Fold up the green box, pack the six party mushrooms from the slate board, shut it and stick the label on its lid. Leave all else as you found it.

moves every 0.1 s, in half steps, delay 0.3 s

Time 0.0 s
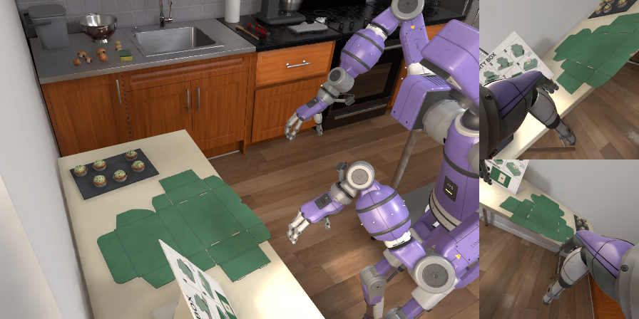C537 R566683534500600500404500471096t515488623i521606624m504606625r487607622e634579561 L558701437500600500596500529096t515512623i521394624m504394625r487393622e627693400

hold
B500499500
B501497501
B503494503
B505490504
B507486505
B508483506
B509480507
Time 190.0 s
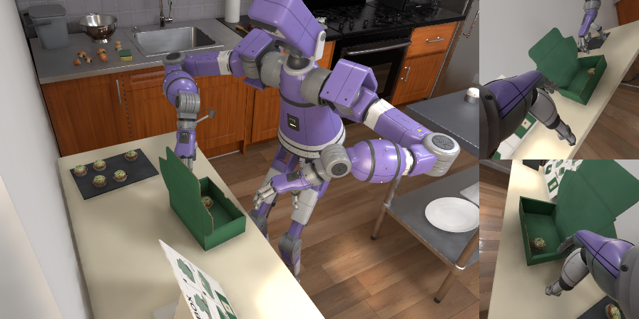C537 R462706515506599511487512402076t515501625i524592625m507592625r490540566e446651610 L535691453483598500598517502096t515512623i521396625m504394626r487394622e640648461

R399506557497508499500
R397508558497508499500
R397508558497508499500
R399508557496508497500
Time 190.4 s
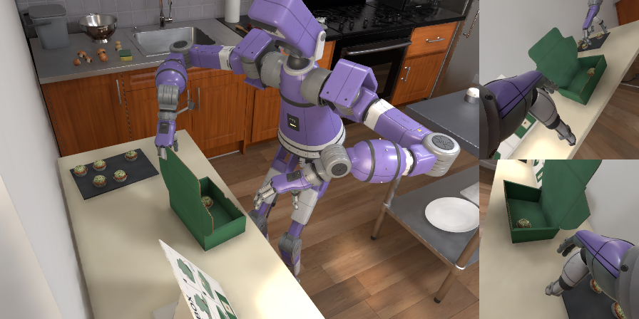C537 R443707528509599509482510402076t515501625i524592625m507592625r490540566e451647622 L535691453483599500598517502096t515512623i521396625m504394626r487394622e640648461

R405512556497506499500
R408518557497504499500
R417526555500504500500
R425536556
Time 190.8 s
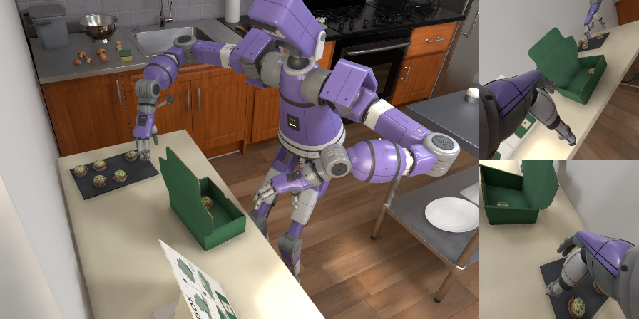C537 R422709540511599506476508403076t515501625i524592625m507592625r490540566e453645626 L535691453483599500598517502096t515512623i521396625m504394626r487394622e640648461

R445534544
R473518522
R494504505
hold
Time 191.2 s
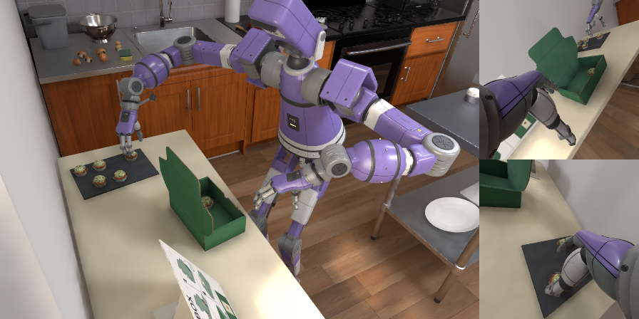C537 R406715551511599505474508404076t515501625i524592625m507592625r490540566e452647625 L535691453483599500598517502096t515512623i521396625m504394626r487394622e640648461

hold
hold
hold
hold
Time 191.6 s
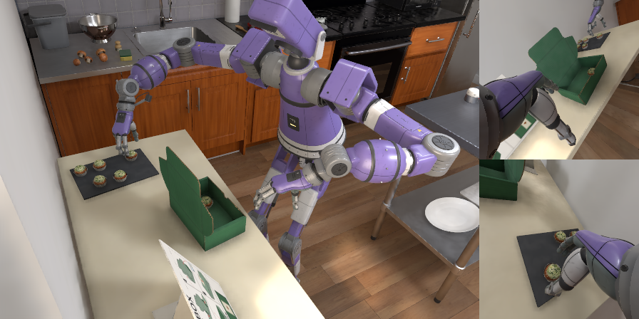C537 R404716553511599505474508404076t515501625i524592625m507592625r490540566e452647625 L535691453483599500599517502096t515512623i521396625m504394626r487394622e640648461

hold
R496526500t500504500i500495500m500494500
R491550500t500510500i500489500m500489500
R493556499t500511500i500488500m500488500e491514480
R497538499t500510500i500488500m500488500
R500520500t500509500i500488500m500488500
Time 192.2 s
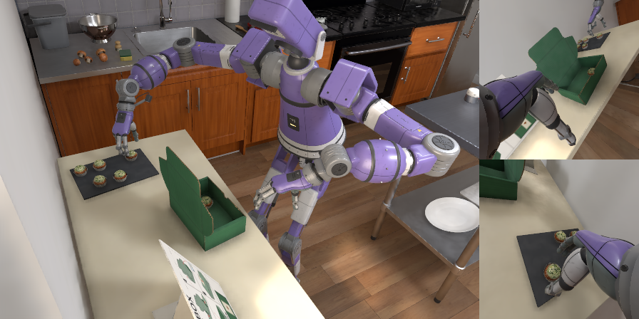C537 R403719553511599505474508404071t515503625i524589625m507589625r490540566e452649623 L535691453483599500598517502096t515512623i521396625m504394626r487394622e640648461

R501512502t500509500i500488500m500488500
R500504500t500510500i500489500m500493500
Rt500501499i500499499m500499499
Rt500506499i499499499m500499499r500501498
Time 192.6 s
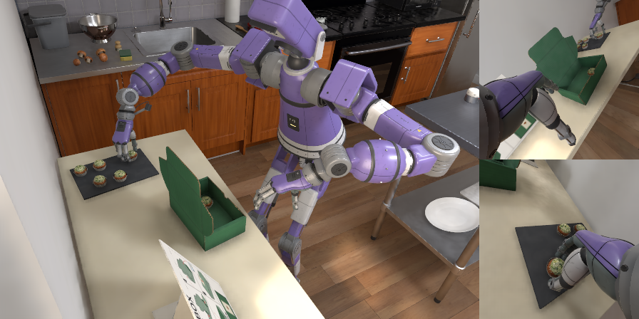C537 R403726553511599505474508404044t515515625i524574626m507574626r490540566e451650621 L535691453483599500599517502096t515512623i521396625m504394626r487394622e640648461

Rt501511498i499498499m499497498r501500497
Ri499496499m499496498
Rt501513498i500493499m500493498r500500497
Rr500500497
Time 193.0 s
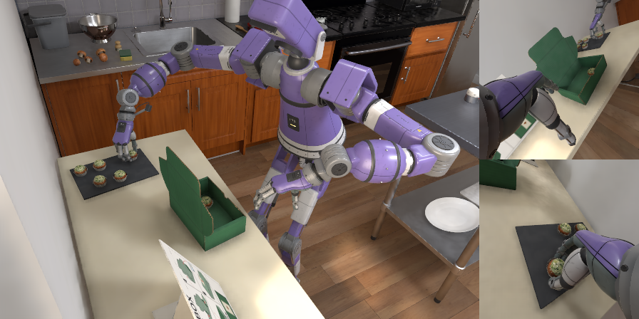C537 R403726553511599506474508404041t515516624i523572625m507572625r490540564e451650621 L535691453483599500599517502096t515512623i521396625m504394626r487394622e640648461

Rr500500497
Rr500500497
hold
Rr500501497
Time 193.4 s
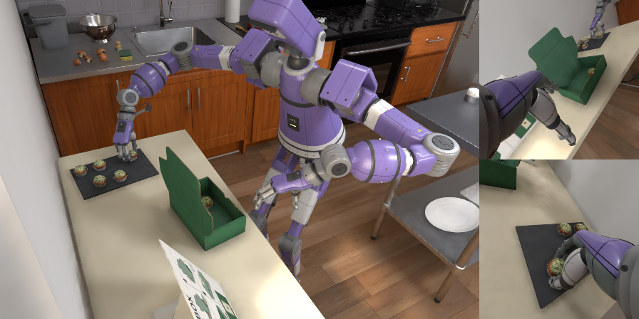C537 R403726553511599506474508404039t515517624i524571625m507571625r490540561e451650621 L535691453483599500599517502096t515512623i521396625m504394626r487394622e640648461

R500496500
R500472500
R502444499r500501499
R512424492t500511499i499494499m499493499
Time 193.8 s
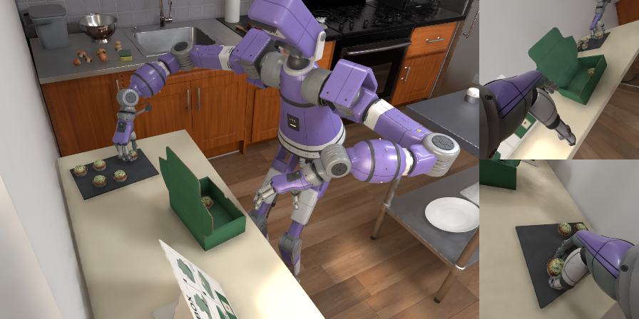C537 R403726553511599506474508404039t515517624i524570625m507571625r490541557e451650621 L535691453483599500599517502096t515512623i521396625m504394626r487394622e640648461

R528426484500498500500
R555444467500496500500r500501499
R578470454500494500500
R593486445499492498500
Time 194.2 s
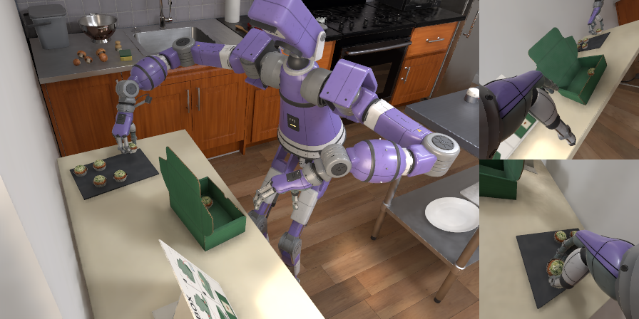C537 R405713551511599505475508404035t515518624i524568625m506569625r490542557e452646625 L535691453483599500599517502096t515512623i521396625m504394626r487394622e640648461

R601492441499492498500
R601494441499494498500
R602494440500494500500
R599492442500494500500
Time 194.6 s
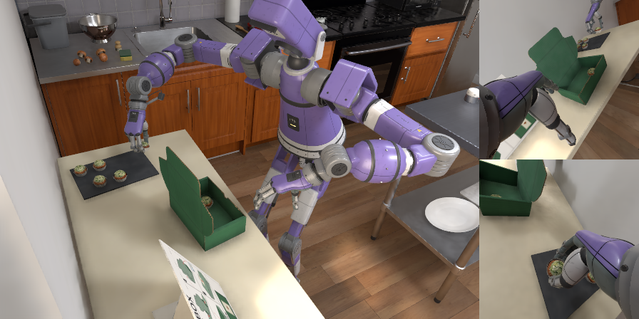C537 R423708541510599506479508403035t515518625i524568625m506569625r490543556e453644627 L535691453483599500599517502096t515512623i521396625m504394626r487394622e640648461

R601492439499492498500
R601492437499492498500e479516457
R595494439499494498500
R590494433499494498500
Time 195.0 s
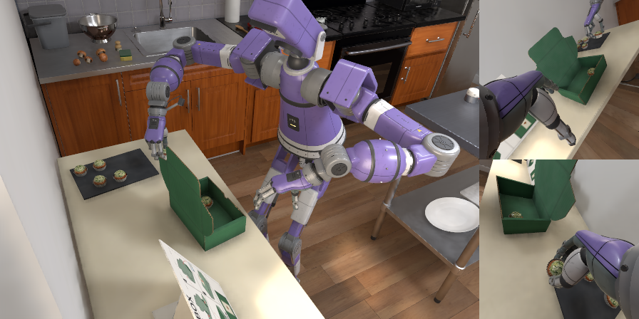C537 R444707528510599506484508402035t515518625i524568625m506569625r490543556e451647622 L535691453483599500599517502096t515512623i521396625m504394626r487394622e640648461

R588496425499494498500
R580498416500496500500
R573498410500496500500
R568500406e491530383
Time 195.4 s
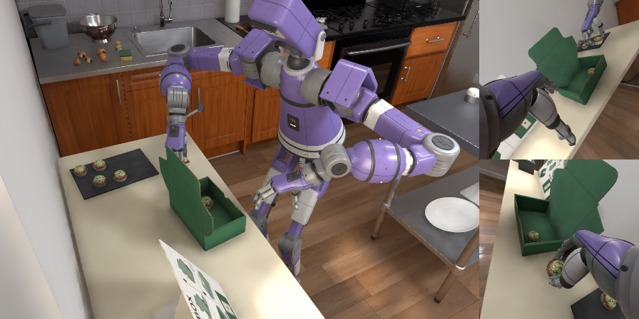C537 R463706515511599506488508401035t515518625i524568625m506569625r490543556e446652609 L535691453483599500599517502096t515512623i521396625m504394626r487394622e640648461

R564500406500498500500
R566500405500498500500t499512498m500495499
R563504408498496501500
R548526429
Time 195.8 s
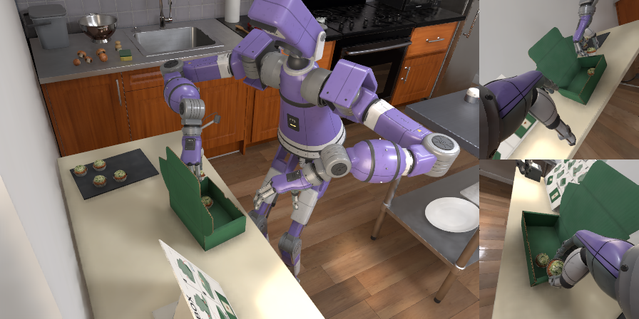C537 R477706496510599507490508401035t515518625i524568625m506569625r490543556e444659586 L535691453483599500599517502096t515512623i521396625m504394626r487394622e640648461

R531552452
R514578478e518534478
R504588494
R500576500
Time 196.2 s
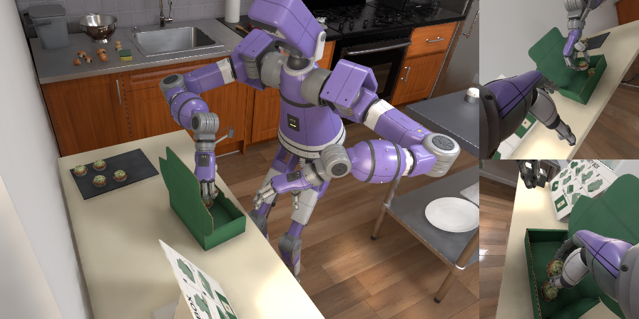C537 R487711481510599507492508401035t514519624i524568625m506569626r490543556e448665568 L535691453483599500599517502096t515512623i521396625m504394626r487394622e640648461

R498552501
R500524500
R501510502500500500500
hold
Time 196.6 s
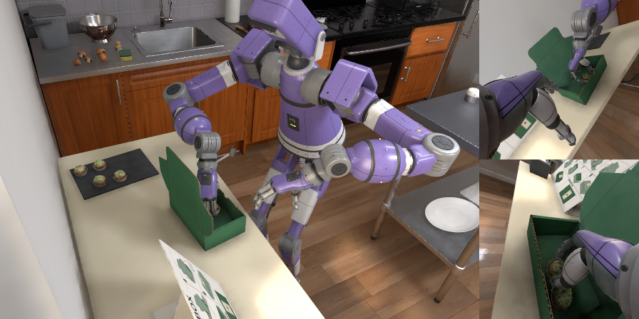C537 R488726479510599507492508401035t514519624i524568625m506569626r490543556e451671568 L535691453483599500599517502096t515512623i521396625m504394626r487394622e640648461

Rt502511498m500494498
Rt501508499i500496500m500495499
Rt500503500i500499500m500498500
Rt499500500i500501500m500501500
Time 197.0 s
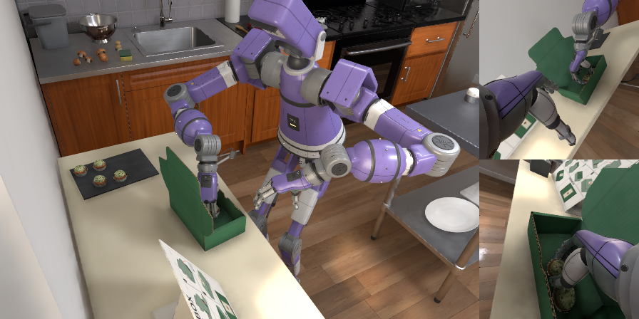C537 R488726479510599507492507401035t514519624i524568625m506569626r490543556e451671568 L535691453483599500599517502096t515512623i521396625m504394626r487394622e640648461

Rt499499500m500501500
Rt500498500i500502500m500502500
Rt500498500i500502500m500502500
Rt500495500i500507500m500507500r500499502
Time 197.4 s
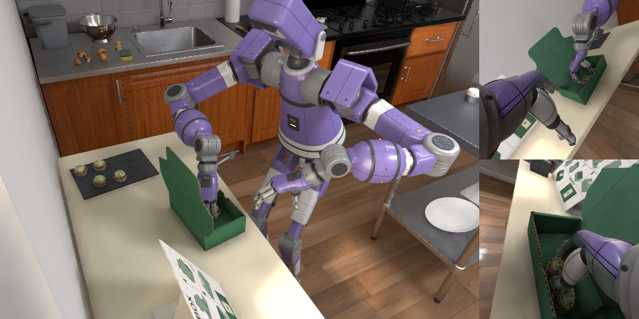C537 R488726479510599507492508401039t514517624i524570626m506571626r490543556e451672568 L535691453483599500599517502096t515512623i521396625m504394626r487394622e640648461

Rt501489500i500513500m500514499r500499505
Rt501486500i500517500m500516499r500499505
Rt501488500i500515500m500514500r500499506
Rt500495500r500499505
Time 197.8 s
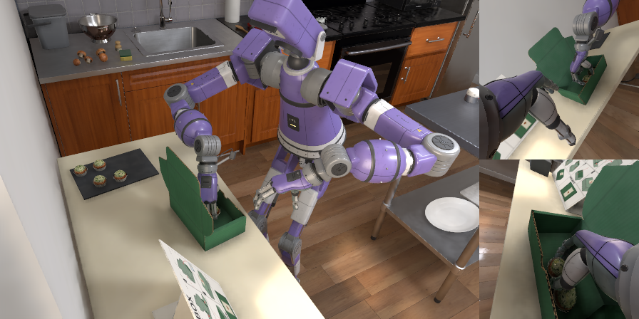C537 R488727480510599507492508401052t514511624i524577626m506579626r490542558e451672568 L535691453483599500599517502096t515512623i521396625m504394626r487394622e640648461

Rt500499500m500503500r500499504
hold
Rr500500501
R500496500r500500501
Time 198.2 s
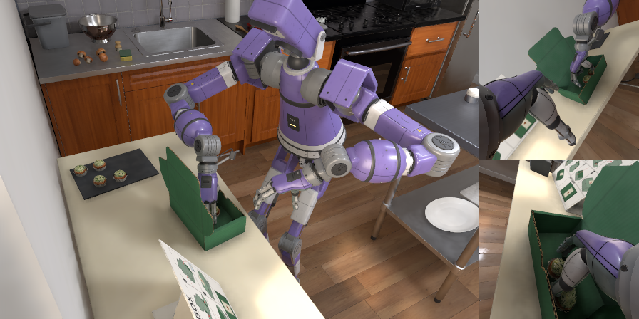C537 R488727480510599507492508401077t515501624i524592626m506592626r490540565e451672568 L535691453483599500599517502096t515512623i521396625m504394626r487394622e640648461

R500474500
R504446503
R503418507
R499410516
R481430540e477456535
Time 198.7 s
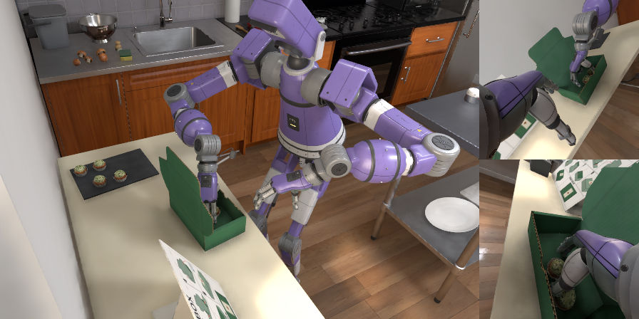C537 R488723480510599507492507401076t515501624i524592626m506592625r490540566e450670568 L535691453483599500599517502096t515512623i521396625m504394626r487394622e640648461

R461456563500502500500
R442480583
R435492591499502498500
R432498594
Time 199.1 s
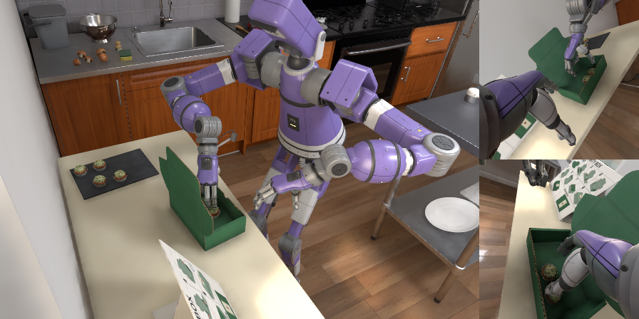C537 R486708485510599506492507401076t515501625i524592626m506592625r490540566e446662575 L535691453483599500598517502096t515512623i521396625m504394626r487394622e640648461

R433500596501502497500
R431498592
R427498588499502498500
R421500571
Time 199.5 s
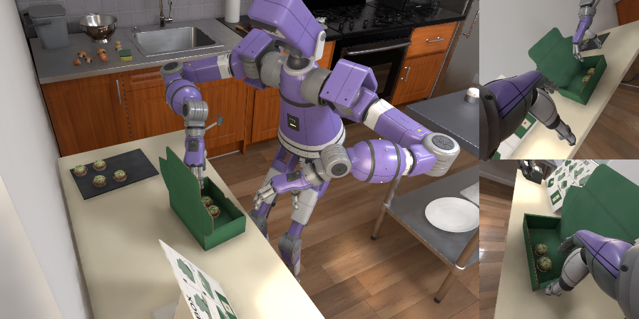C537 R473706503510599505490506401076t515501625i524592626m506592625r490540566e445656599 L535691453483598500598517502096t515512623i521396625m504394626r487394622e640648462

R413504555499504498500
R407506528499504498500
R398506509496504497500
R392508491496504497500e492500484
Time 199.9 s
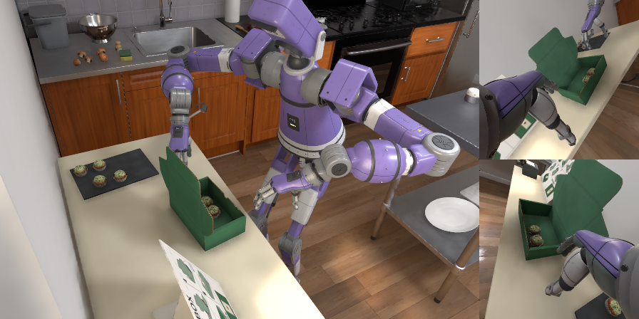C537 R458706520511599504489505401076t515501625i524592626m506592625r490540566e449650617 L535691453483598500598517502096t515512623i521396625m504394626r487394622e640648462

R387510481496506497500
R384510475497506499500
R388510478497504499500
R395516488498504501500
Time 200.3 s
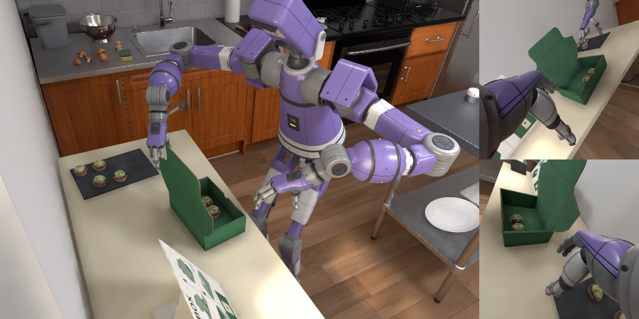C537 R437707521514599502486504401076t515501625i524592626m506592625r490540566e448650615 L535691453483599500599517502096t515512623i521396625m504394626r487394622e640648461

R400522499498504501500
R408534515
R422538526498502501500
R453528522
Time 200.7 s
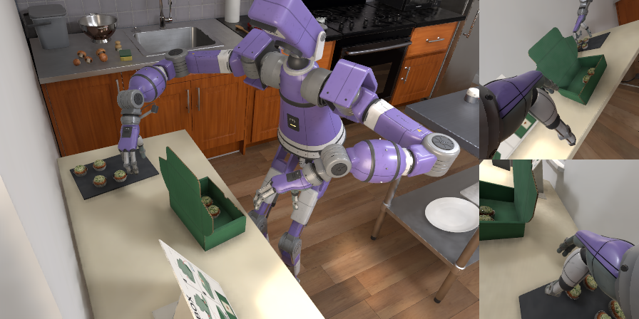C537 R414710518515599499483502401076t515501625i524592626m506592625r490540566e445654604 L535691453483599500599517502096t515512623i521396625m504394626r487394622e640648461

hold
hold
hold
hold
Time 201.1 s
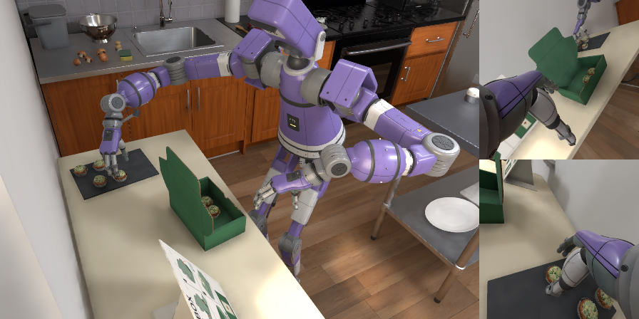C537 R401716521516599498482501402076t515501625i524592626m506592625r490540566e445657599 L535691453483599500599517502096t515512623i521396625m504394626r487394622e640648461

hold
hold
hold
R495526498t500505500i500496500m500495500
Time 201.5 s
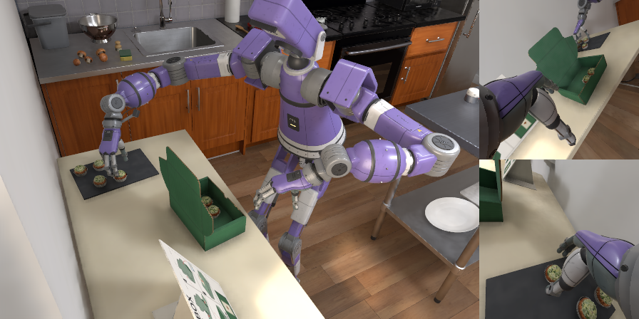C537 R401716521515599498482501402076t515501625i524592626m506592625r490540566e445657600 L535691453483599500599517502096t515512623i521396625m504394626r487394622e640648461

R490550498t500511500i500491500m500489500
R495556498t500511500i500490500m500488500
R497536499t500511500i500490500m500488500
R500520500t500510500i500489500m500488500
R500510500t500509500i500488500m500488500
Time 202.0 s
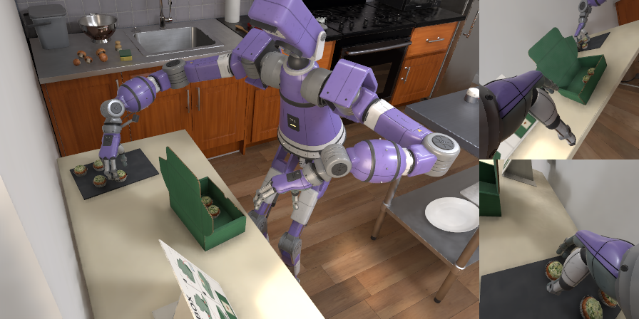C537 R400724521515599498482501402059t515510625i524584626m506583625r490540566e445661597 L535691453483599500599517502096t515512623i521396625m504394626r487394622e640648461

R500504500t500505500i500487500
Rt500502499i500499499m500499499
Rt501508499i499500499m500499498r500500498
Rt501513498i499499499m500498498r500500497
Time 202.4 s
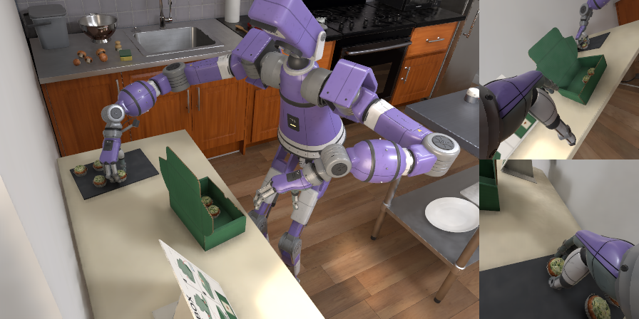C537 R400726521515599498482501402042t515516625i524573626m506572626r490540566e446662596 L535691453483599500599517502096t515512623i521396625m504394626r487394622e640648461

Ri499497499
Rt500512498i499493499m500492499r500500497
Rr500500497
hold
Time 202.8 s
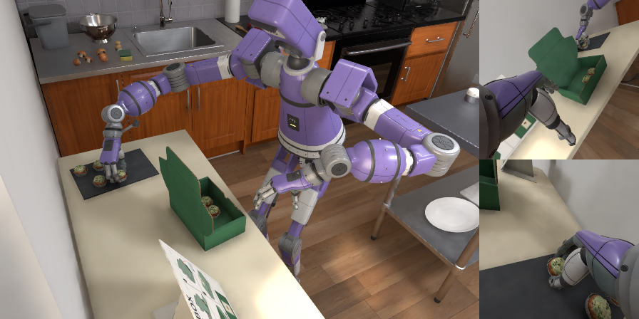C537 R400726521515599498482501402041t515518624i524574626m506574625r490540563e446662596 L535691453483599500599517502096t515512623i521396625m504394626r487394622e640648461

Rr500500497
hold
Rr500501497
R500496500
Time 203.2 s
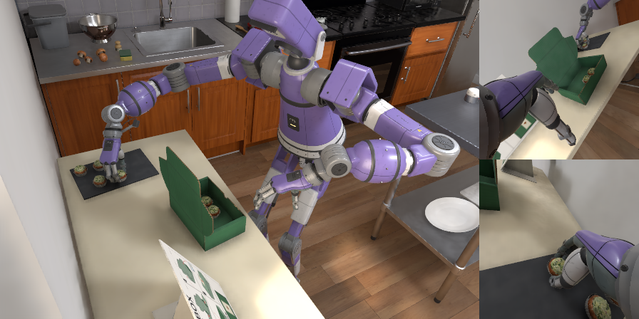C537 R400726521515599498482501402039t515518624i524573625m506572626r490540560e446662596 L535691453483599500599517502096t515512623i521396625m504394626r487394622e640648461

R500472500e494480507
R502444499i500495499r500501499
R513422500
R533424504500498500500
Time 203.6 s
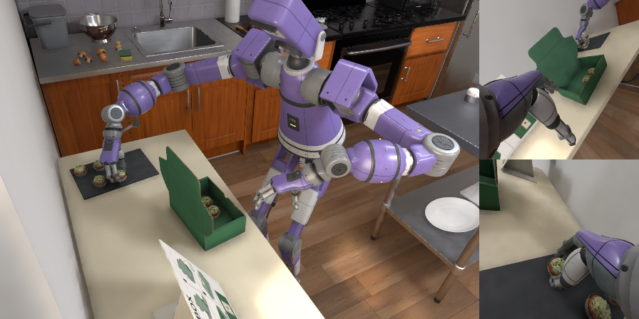C537 R400725521515599498482501402039t515518624i523572625m506572626r490541557e445661596 L535691453483599500599517502096t515512623i521396625m504394626r487394622e640648461

R563444506500496500500t501511498r499501499
R589468506
R606486509502496499500
R615490510499496498500
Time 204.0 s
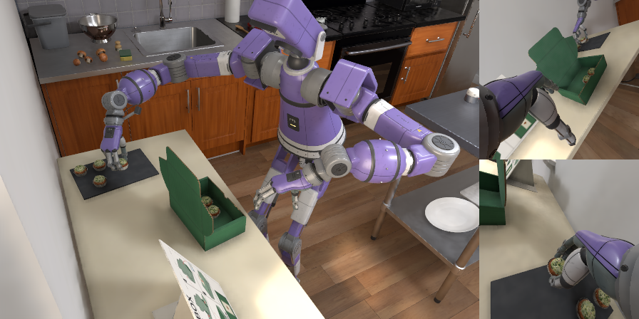C537 R406710522514599498483501401039t515518624i524572625m507572626r490542556e445654605 L535691453483599500599517502096t515512623i521396625m504394626r487394622e640648461

R619492508499496498500
R616490507499496498500
R615492505501494497500
R613492500
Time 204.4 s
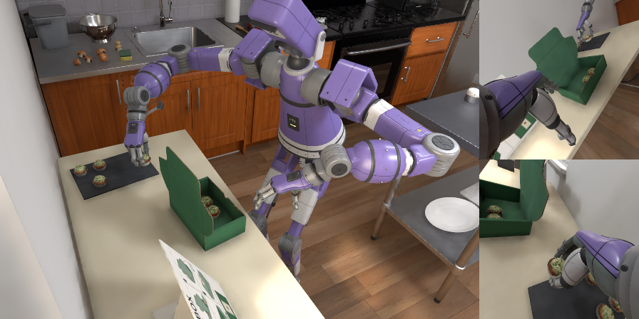C537 R429708523514599499485501401039t515518624i524572625m507572626r489543556e449650617 L535691453483599500599517502096t515512623i521396625m504394626r487394622e640648461

R603494484499496498500
R597496467e491508476
R587498445e481522445
R576496426502498499500e474532422
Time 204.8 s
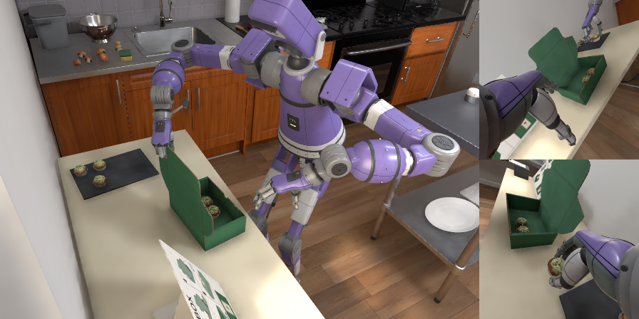C537 R452706523514599499488501401039t515518624i524572625m507572626r489543556e450648621 L535691453483599500599517502096t515512623i521396625m504394626r487394622e640648461

R568500415e475540401
R566498407500498500500e480538392
R567500404
R563500404
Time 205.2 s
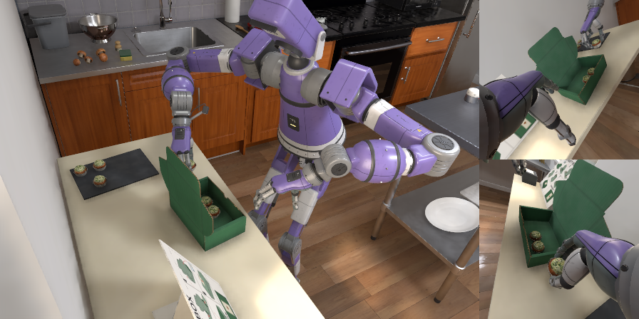C537 R468706509515599500489502401039t515518624i524572625m507572626r489543556e446654607 L535691453483599500599517502096t515512623i521396625m504394626r487394622e640648461

R565500403
R565500403498498501500
R564500406e522518388
R560504412e528512396
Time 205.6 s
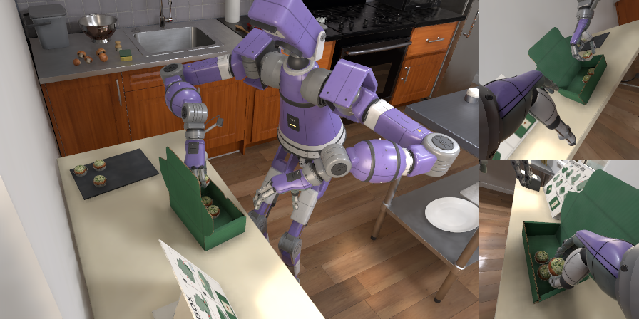C537 R481706489515599500490502401039t515518624i524572625m507572626r489543556e445662582 L535691453483599500599517502096t515512623i521396625m504394626r487394622e640648461

R549526430
R531552454
R514578478
R504590494
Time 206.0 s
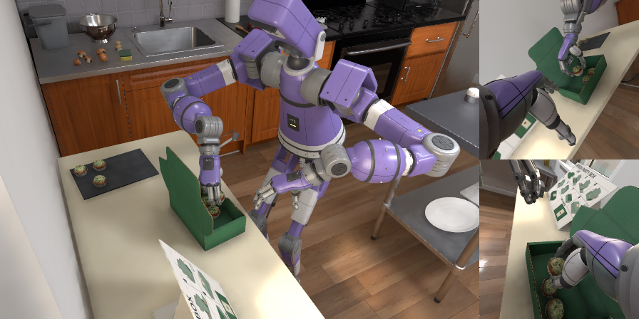C537 R493708472515599500491502400039t515518624i524572625m507572626r489543556e450665561 L535691453483599500599517502096t515512623i521396625m504394626r487394622e640648461

R498576501
R499552503
R500524500
R500510500
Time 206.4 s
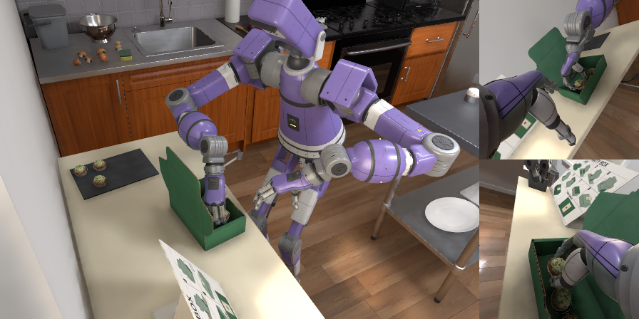C537 R495724469515599500491502400039t515518624i524572625m507572626r489543556e455674560 L535691453483599500599517502096t515512623i521396625m504394626r487394622e640648461

hold
hold
Rt501508499i499497499m499495498
Rt500503500i500499500m500498500
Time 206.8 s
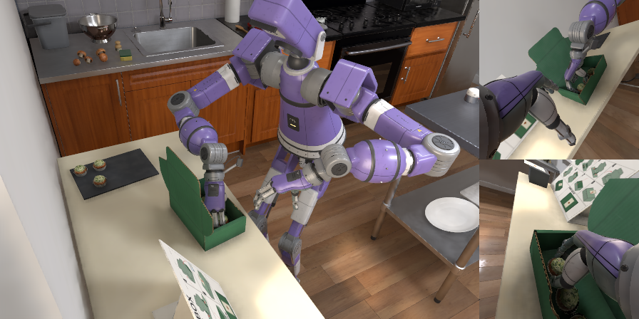C537 R495727469515599500491501400039t515518624i524572625m507572626r489543556e456675560 L535691453483599500599517502096t515512623i521396625m504394626r487394622e640648461

Rt500499500i500501500m500501500
Rt500499500i500501500
Rt500499500i500502500m500502500
Rt500498500i500502500m500502500
Rt500495500i500506500m500507500r500499502
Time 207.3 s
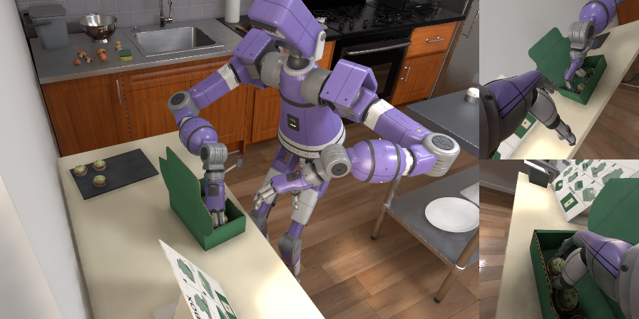C537 R495727469515599500491501400042t515517624i524573625m506573626r489543556e455675560 L535691453483599500599517502096t515512623i521396625m504394626r487394622e640648461

Rt500489500i500511500m500512499r500499505
Rt500486500i500515500m500516499r501497506
Rt500490500i500512500r501498506
Rr500499505
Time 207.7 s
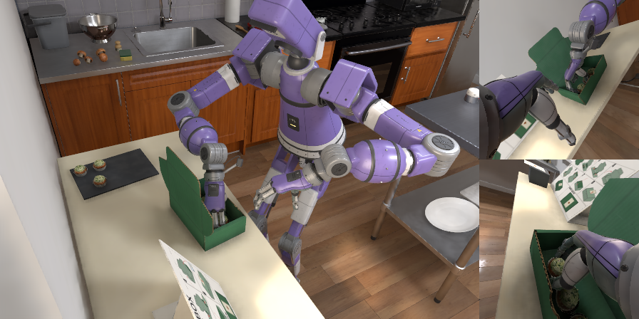C537 R495727469515599500491501400050t515513624i524578625m506578626r489542557e455675560 L535691453483599500599517502096t515512623i521396625m504394626r487394622e640648461

hold
Rr500500502
hold
R501496502
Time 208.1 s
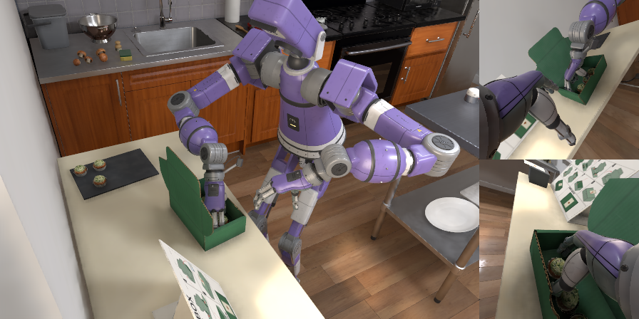C537 R495727469515599500491501400076t515501624i524592625m506592625r490540564e455675560 L535691453483599500599517502096t515512623i521396625m504394626r487394622e640648461

R501474502e492482497
R504446503
R503420507
R500410518
R481430540501500502500
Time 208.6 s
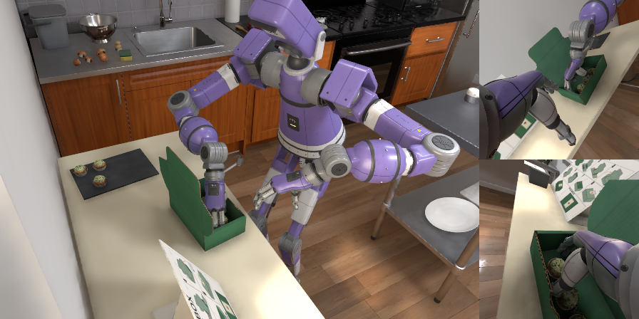C537 R495724469515599499491501400076t515501624i524592625m506592625r490540566e454672560 L535691453483599500599517502096t515512623i521396625m504394626r487394622e640648461

R462456560502502504500
R446480581502502504500e468472586
R438492589500502504500e471472602
R433498596500502504500
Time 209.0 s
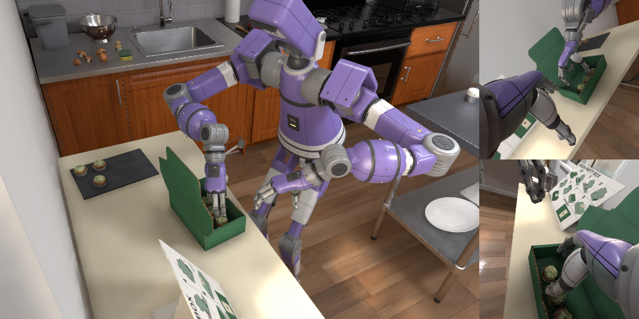C537 R493708475514599499490501400076t515501624i524592625m506592625r490540566e449666566 L535691453483599500598517502096t515512623i521396625m504394626r487394622e640648461

R433500596502502504500
R432498594502502504500
R434500593502502504500
R435498591501502506500
